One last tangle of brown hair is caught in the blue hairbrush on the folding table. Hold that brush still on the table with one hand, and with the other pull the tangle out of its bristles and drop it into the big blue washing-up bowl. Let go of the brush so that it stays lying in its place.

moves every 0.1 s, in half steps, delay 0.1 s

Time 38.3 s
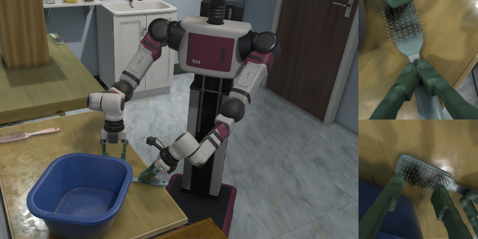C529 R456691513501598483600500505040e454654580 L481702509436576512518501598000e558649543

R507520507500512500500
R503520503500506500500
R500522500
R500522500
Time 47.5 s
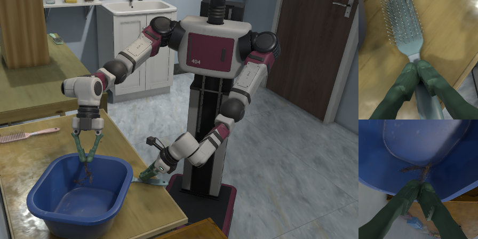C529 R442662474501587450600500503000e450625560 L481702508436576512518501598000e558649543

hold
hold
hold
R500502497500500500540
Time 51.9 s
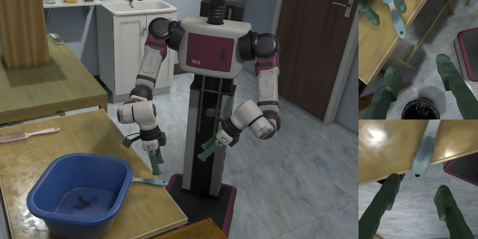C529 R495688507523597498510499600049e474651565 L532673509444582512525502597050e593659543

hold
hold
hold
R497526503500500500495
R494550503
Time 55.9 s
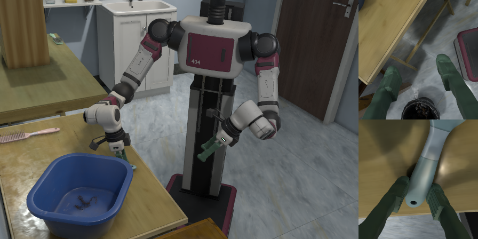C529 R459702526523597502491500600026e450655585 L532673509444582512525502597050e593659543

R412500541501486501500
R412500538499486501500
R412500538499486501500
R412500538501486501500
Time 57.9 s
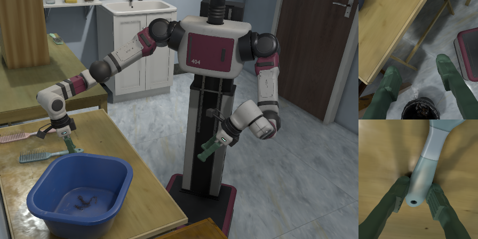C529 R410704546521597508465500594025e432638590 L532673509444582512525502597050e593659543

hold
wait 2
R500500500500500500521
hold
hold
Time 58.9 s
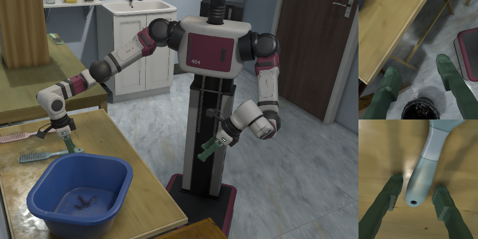C529 R410704546521597508465500594046e432638590 L532673509444582512525502597050e593659543

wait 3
R501498499
R503480497
R507458493
R519438485500506500500
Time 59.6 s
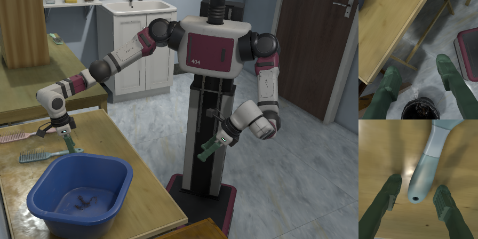C529 R411699546521598507465500594046e431637591 L532673509444582512525502597050e593659543

R533426474499510501500
R549432458494512503500
R562444446493516504504
R567452440493516504500
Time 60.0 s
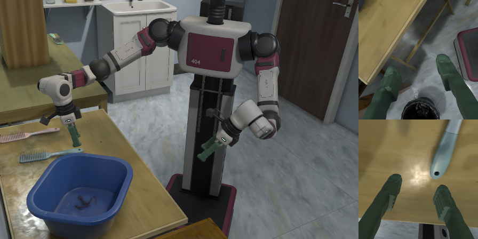C529 R421685537518598502474503597046e431637591 L532673510444582512525502597050e593659543

R566456436491514506500
R565460432489514508500
R563462430487514510500
R563466427484516510500
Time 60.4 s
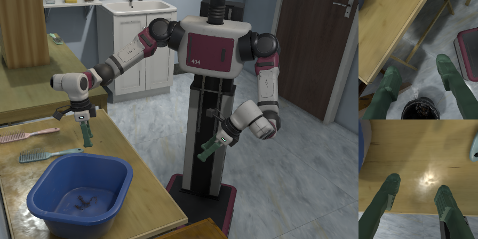C529 R435676522512599492485509598050e437639582 L532673509444582512525502597050e593659543

R563472424484518510500
R563478424484520510500
R562482429483522508500
R553488443484520507500
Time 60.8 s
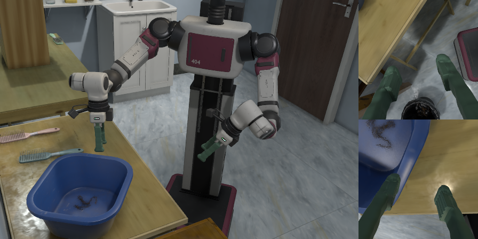C529 R449670505502598480499521598050e447640572 L532673509444582512525502597050e593659543

R542492460489514503500
R523496478493508501500
hold
hold
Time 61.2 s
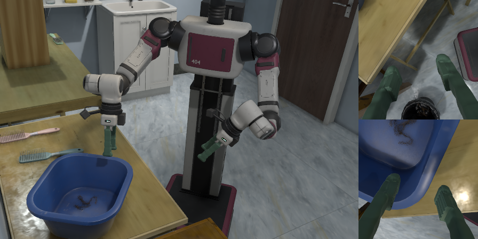C529 R455669500498597474506526596050e452641568 L532673509444582512525502597050e593659543

R500500503
hold
R500510500
R500532500
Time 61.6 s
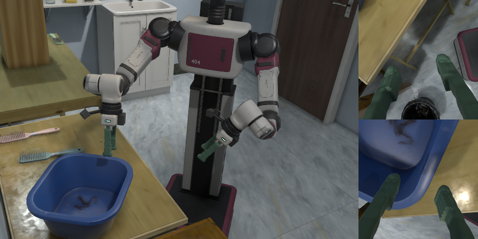C529 R455670500498597474506526596050e452642569 L532673509444582512525502597050e593659543

R500548500
R500554500
R500548506
R503532514
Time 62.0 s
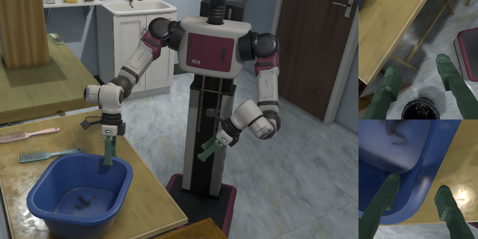C529 R455681500498597475506525597050e454647571 L532673509444582512525502597050e593659543

R505518523
R507506527
R508502531
R516500537497500500500
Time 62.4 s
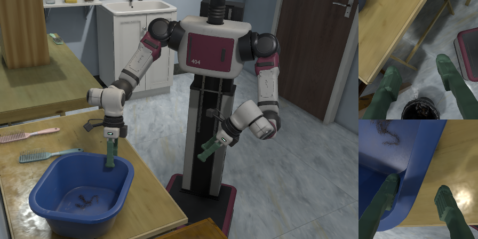C529 R456684505498596474506526596051e453651576 L532673509444582512525502597050e593659543

R522500540
R524500541497500500500
R524500541496500499500
R522500540496500499500
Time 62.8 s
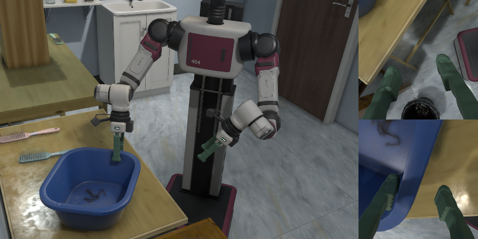C529 R461684514498595470506530595050e454657584 L532673509444582512525502597050e593659543

R524500538497500500500
R524500538497500500500
R521500538496500501500
R519500537
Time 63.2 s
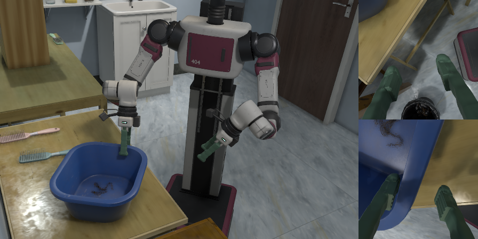C529 R466683523498594467506533594050e456662592 L532673509444582512525502597050e593659543

R517500529497500500500
R508500514
hold
hold
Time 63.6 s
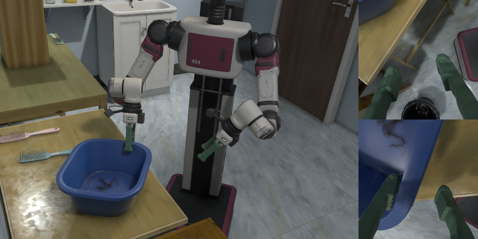C529 R468684527498594466506534594050e457664595 L532673509444582512525502597050e593659543

R499484487
R497464477497498500500
R499440487489496500500
R496424507484494501500
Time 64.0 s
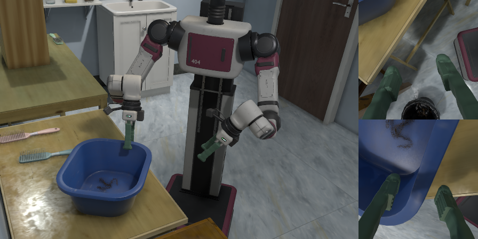C529 R467676524498593462505538592050e454660591 L532673509444582512525502597050e593659543

R477430531487494501500
R454448550
R437468564501500499500
R425482573506502500530
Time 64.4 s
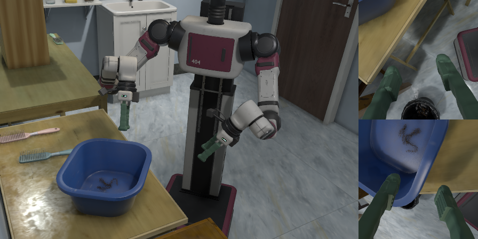C529 R459664534499590457502543590050e436649599 L532673509444582512525502597050e593659543

R421488574507504499500
R424488574507504499500
R426488573508504500500
R428488570508502500500
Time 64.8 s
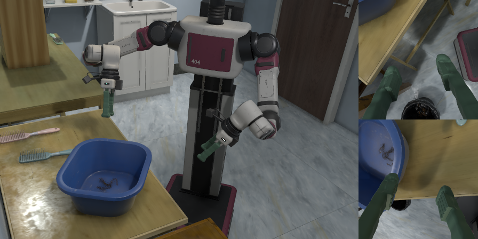C529 R442661550498593463505537593062e420625623 L532673509444582512525502597050e593659543

R440488559506502500500
R456490543504502501500
R477494522
R493498504
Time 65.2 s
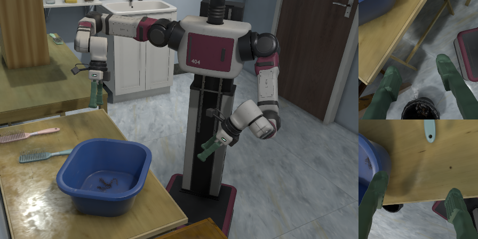C529 R432659560497594466506534594080e419598635 L532673510444582512525502597050e593659543

hold
hold
hold
hold
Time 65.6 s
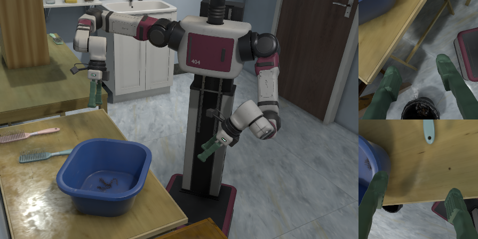C529 R432659560497594466506534594080e419598635 L532673509444582512524502597050e593659543

hold
hold
R500500500
hold
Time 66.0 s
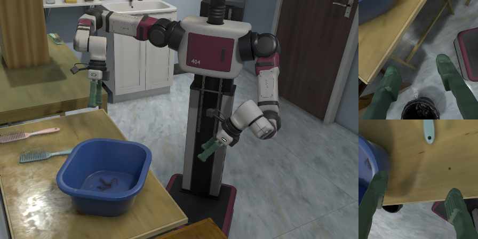C529 R432659560497594466506534594080e419598635 L532673509444582512524502597050e593659543

hold
hold
hold
hold
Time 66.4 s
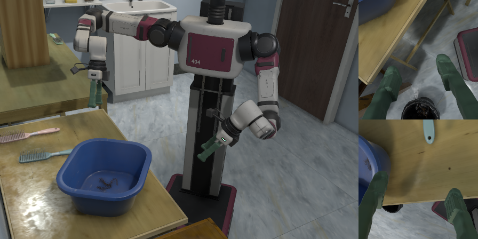C529 R432659560497594466506534594080e419598635 L532673509444582512525502597050e593659543

done
